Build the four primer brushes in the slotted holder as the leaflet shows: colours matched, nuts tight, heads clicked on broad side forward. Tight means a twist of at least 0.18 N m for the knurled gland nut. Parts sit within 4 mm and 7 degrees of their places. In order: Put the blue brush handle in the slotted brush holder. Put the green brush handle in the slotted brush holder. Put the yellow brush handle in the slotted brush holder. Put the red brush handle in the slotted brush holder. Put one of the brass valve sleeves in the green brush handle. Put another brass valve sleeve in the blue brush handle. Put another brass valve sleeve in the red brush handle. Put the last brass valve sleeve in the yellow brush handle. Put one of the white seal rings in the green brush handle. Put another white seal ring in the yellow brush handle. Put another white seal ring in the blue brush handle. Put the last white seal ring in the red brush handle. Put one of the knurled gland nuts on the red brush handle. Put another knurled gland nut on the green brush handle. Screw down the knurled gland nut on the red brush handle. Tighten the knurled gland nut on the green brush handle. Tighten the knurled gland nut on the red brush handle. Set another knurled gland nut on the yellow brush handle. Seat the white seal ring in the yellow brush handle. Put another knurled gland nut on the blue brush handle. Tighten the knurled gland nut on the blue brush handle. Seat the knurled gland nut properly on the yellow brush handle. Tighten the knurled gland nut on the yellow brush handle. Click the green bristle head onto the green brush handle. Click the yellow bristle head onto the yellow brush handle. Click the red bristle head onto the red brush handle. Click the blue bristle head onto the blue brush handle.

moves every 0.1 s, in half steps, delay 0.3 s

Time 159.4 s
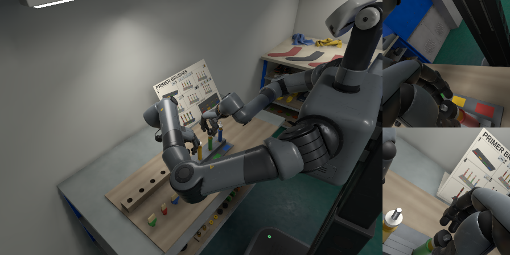C539 R509678464500600500424500565034t517522623i526572624m506572625r487540566e600641504 L482678433500600500405500470033t517478623i526428625m506428625r487460566e491627348

R500500498498392500500 L500500500500398498500e523482413
R498498500498396500500 L500500500500400500500
R500498502498402500500 L502500500502408500500e526496442
R500498500498408500500 L502500500504414501500e530528459
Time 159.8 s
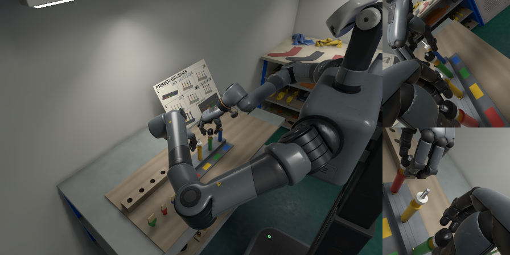C539 R510678463501600501400501490034t517522623i526572624m506572625r487540567e611629513 L483678433500600499452499413033t517478623i526428625m506428625r487460567e495625330

R500498500498410500500 L502500500502414500500
R498500498498408500500m500499500 L502500500500412500500t500499500i500501500m500501500
R498498498498402500500t500506500i499494500m500493500 L502500502500408500500t500494500i499506500m500507500
R498498498498396498500t500511500i499489500m500489500 L502500502500402502500t500492500i499508500m500508500
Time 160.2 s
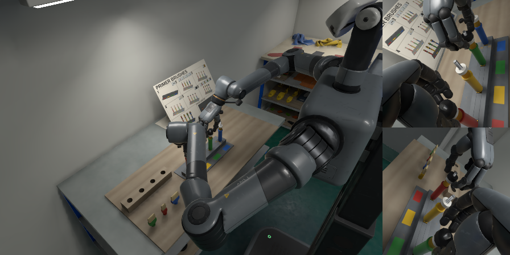C539 R510678464500600501430501428034t517522623i526572624m506572625r487540567e607618516 L483678433500600499517499401033t517478623i526428625m506428625r487460567e501629321

R498496498498392498500t500502500i500499500m500499499 L500500502500398502500t500496500i500502500m500502500r500500499
R501498496498392498500t500506499i500498499m500498498r500500498 L500498500500400502500i500502500m500502500r500499500
R501498496498424498500t500511497i500497498m500497497r500500497 L500498500500428502500t501498499m500502499
R500498498500468498500t501513497i500494499m500494499 L502500500t501493498i500505499m500506498r500500498
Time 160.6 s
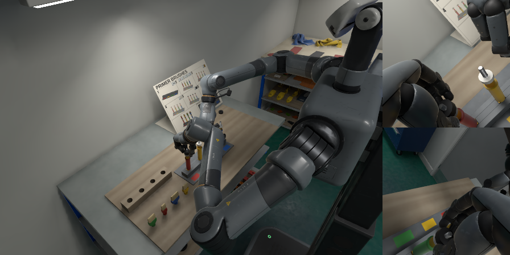C539 R509678463499600500499500400022t517527624i525566625m506565625r487540567e591619510 L483678433501600500577499437023t516473624i525434625m506434625r487460567e505642327

R502500500502524498500t501510498m500494499r500500497 L502500500500522502500t501488497i499506498m500507497r500500497
R502500498502574500500t500509498i500494499r500500497e560496536 L502500500500568502500m500506498
R502500500500602500500m500494498 L502500498500592500500t501490498r500500497
R502500500498608500500t501510497r500500497 L500500498500598500500t501490497r500500497
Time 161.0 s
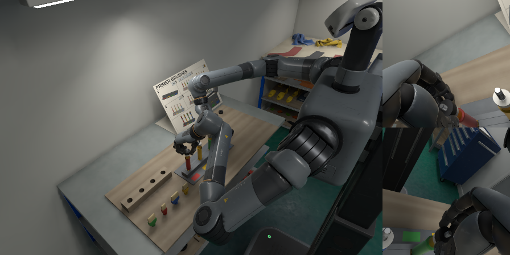C539 R509678463500600500524500403019t517530623i525567624m506565624r487540564e585620506 L483678433500600500590500457020t517472623i525435624m506435624r487459565e505647333

R500500502500604502500 L500500500502592500500
R500502500500596502500 L498500500502586498500t500490497r500500497
R500500498498592502500r500501497e555522509 L498500500500584498500
R501500496498594502500e551578490 L498500500502586500500
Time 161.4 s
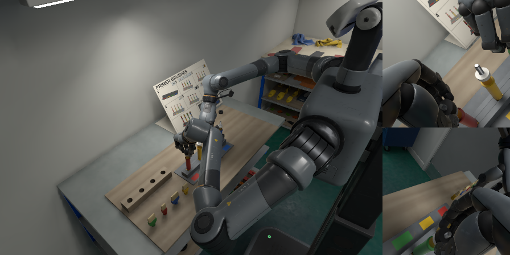C539 R509678464501600501458501409019t516529623i525566624m506564624r487540560e598619513 L483678433499600499550500413019t518471623i525435624m506435624r487459562e504637323

R500500500499598504500e540604473 L498500500502588500500m500506498r500499497
R500498502501604504500 L500500500500592498500
R498498502502608502500r500501499 L500498500500598498500
R498498502500610502500 L500498500500600498500
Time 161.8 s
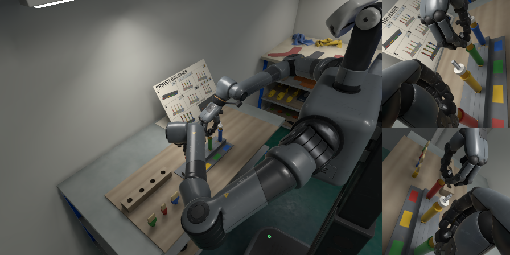C539 R510678464501600500406501466019t516529623i525566624m506564624r487541557e612630513 L482678433499600500480500402019t517471623i525435624m506435624r487459559e498625324

R498498502500610502500t502508498i500497499m500496499 L500498500500598498500t499493499i500503500m500504499r500499500
R500498502502610502500t500502500i500499500m500499500 L500498500500598500500t500498500i500501500m500501500r500499500
R502498500502600500500t500499500i500501500m500501500r500499501e428540439 L502498500500590500500t500501500i500499500m500499500r500500501
R502498500502560500500t500499500i500501500m500501500 L502498500500556500500t500501500i500499500m500499500r500501500
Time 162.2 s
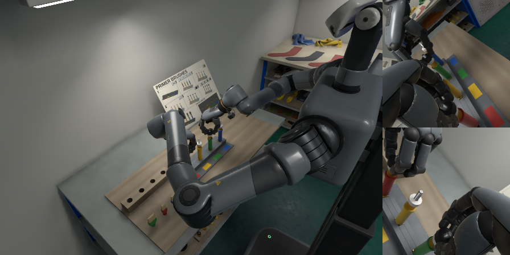C539 R509678464500600499410501544019t516529623i525566624m506564624r486542556e607645504 L482678433500600500420500440019t517471623i525435624m506435624r487458557e493627339

R500498500502522500500t500498500i500502500m500502500 Lt500502500i500498500m500498500
Rt500498500i500503500m500503500 Lt500502500i500497500m500497500
Rt500496500i500504500m500504500 Lt500504500i500496500m500496500
Ri500503500m500504500r500499502
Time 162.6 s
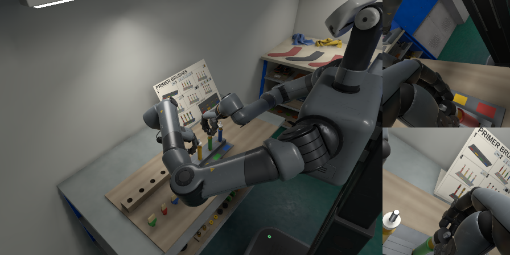C539 R509678464499600500440500580023t516527623i525567624m506566624r487541557e597650496 L482678433500600501402500478023t518473623i525434624m506433625r487458557e491627350

Rt501497500m500503500r500499505 Li500498500m500497500r500501504
Rt501498500i500501500m500502500r500499505 Lt500502500i500498500r500501505
Rm500502500r500499506 Lr500501507
R500500498500470500500r500500505 L502500500500476500500t499502500r500500506
